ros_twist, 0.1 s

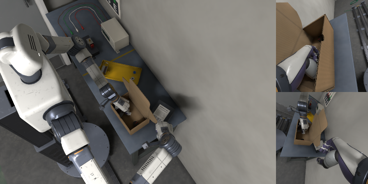R 420 -383 1073, 0 0 -100, 46 89 0, 24, tips 15 27 124, 21 66 125, 5 66 125, -12 67 122, -27 69 109. L 370 -88 800, -1 0 -100, -52 85 0, 21, tips 17 -22 107, 17 -72 108, 6 -44 72, -10 -40 62, -21 -39 57. Base. Camera 147 -582 2230, 24 36 -90, 84 -54 2

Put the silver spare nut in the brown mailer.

right_twist: {linear: {x: 0.000, y: 0.000, z: 0.000}, angular: {x: 0.00, y: 0.00, z: 0.00}}
right_gripper: {position: 0.024}
right_thumb: {thumb_x: 0.000, thumb_y: 0.000, thumb_z: 0.000}
right_index: {index_x: 0.000, index_y: 0.000, index_z: 0.000}
right_middle: {middle_x: 0.000, middle_y: 0.000, middle_z: 0.000}
right_ring: {ring_x: 0.000, ring_y: 0.000, ring_z: 0.000}
right_little: {little_x: 0.000, little_y: 0.000, little_z: 0.000}
left_twist: {linear: {x: 0.000, y: 0.000, z: 0.040}, angular: {x: 0.00, y: 0.00, z: 0.00}}
left_gripper: {position: 0.021}
left_thumb: {thumb_x: 0.000, thumb_y: 0.000, thumb_z: 0.000}
left_index: {index_x: 0.000, index_y: 0.000, index_z: 0.000}
left_middle: {middle_x: 0.000, middle_y: 0.000, middle_z: 0.000}
left_ring: {ring_x: 0.000, ring_y: 0.000, ring_z: 0.000}
left_little: {little_x: 0.000, little_y: 0.000, little_z: 0.000}
cmd_vel: {linear: {x: 0.000, y: 0.000}, angular: {z: 0.00}}
